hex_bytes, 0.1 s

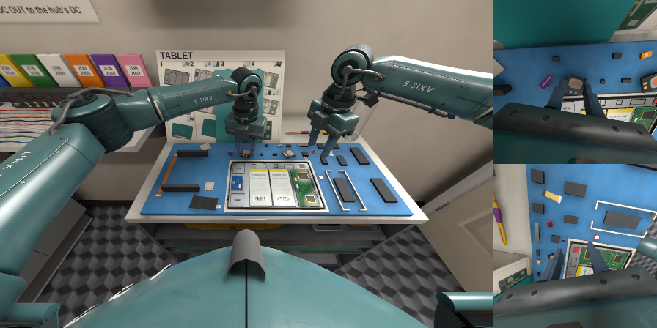R 206 303 361, 1 100 1, 38 1 -92, 45. L -1 354 405, 0 100 0, 96 0 -28, 33. Base. Head 0 46. Camera 389, 0 72 70, 100 0 0

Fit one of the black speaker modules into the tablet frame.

8008008008008008009738007FF7AF800800800C5C800800800800800
